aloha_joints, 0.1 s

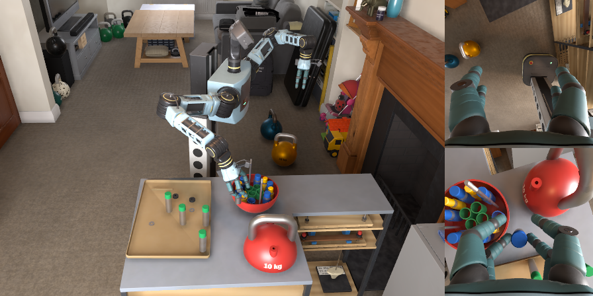R joints 72 140 -83 115 -63 55 -126, 257 -581 179, 48 3 -87, 7 -100 0, 38, tips 19 -27 131, 19 27 131, -19 20 131, -19 -19 132. L joints 150 67 -124 119 120 -99 138, 366 272 307, 0 0 -100, 0 -100 0, 112, tips 19 66 131, 19 -66 131, -19 -66 131, -19 66 131. Torso joints 572. Base. Camera 504 -1710 1158, -24 80 -56, 96 30 2
[2.623, 1.161, -2.171, 2.083, 2.087, -1.731, 2.413, 1.00, 0.019, 0.066, 0.131, 0.019, -0.066, 0.131, -0.019, -0.066, 0.131, -0.019, 0.066, 0.131, 1.256, 2.438, -1.457, 2.004, -1.100, 0.956, -2.199, 0.34, 0.019, -0.027, 0.131, 0.019, 0.027, 0.131, -0.019, 0.020, 0.131, -0.019, -0.019, 0.132, 0.572, 0.000, 0.000, 0.000]

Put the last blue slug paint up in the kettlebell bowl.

[2.623, 1.162, -2.172, 2.084, 2.086, -1.731, 2.412, 1.00, 0.019, 0.066, 0.131, 0.019, -0.066, 0.131, -0.019, -0.066, 0.131, -0.019, 0.066, 0.131, 1.283, 2.332, -1.405, 2.043, -1.051, 1.069, -2.376, 0.34, 0.019, -0.027, 0.131, 0.019, 0.028, 0.131, -0.019, 0.009, 0.128, -0.019, -0.006, 0.128, 0.572, 0.000, 0.000, 0.000]
